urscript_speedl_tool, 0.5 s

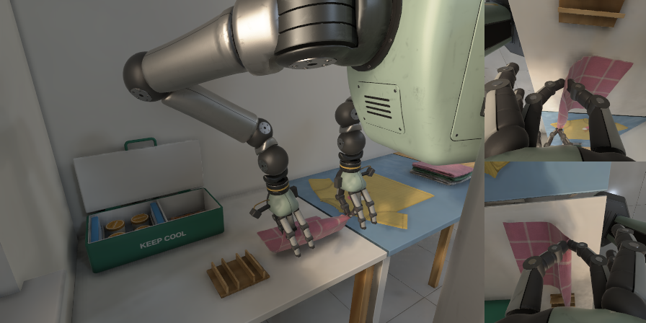R 325 457 771, 7 100 2, 46 -1 -89, 0, tips 0 -3 145, 23 78 145, 0 9 148, -23 78 145. L 111 459 663, 18 98 8, -46 1 89, 0, tips 0 8 146, 23 -78 145, 0 -6 148, -23 -78 145. Base. Camera 573, -1 34 94, 100 3 0

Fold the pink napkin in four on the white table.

speedl(in_tool([0.012, -0.089, 0.016, -0.10, 0.01, 0.08]), a=5) # right
rq_move(255) # right
set_thumb([0.000, 0.000, 0.000]) # right
set_index([0.000, 0.000, 0.000]) # right
set_middle([0.000, 0.000, 0.000]) # right
set_ring([0.000, 0.000, 0.000]) # right
speedl(in_tool([-0.009, 0.094, 0.013, 0.14, 0.01, 0.06]), a=5) # left
rq_move(255) # left
set_thumb([0.000, 0.000, 0.000]) # left
set_index([0.000, 0.000, 0.000]) # left
set_middle([0.000, 0.000, 0.000]) # left
set_ring([0.000, 0.000, 0.000]) # left
set_base([0.000, 0.000, 0.000])
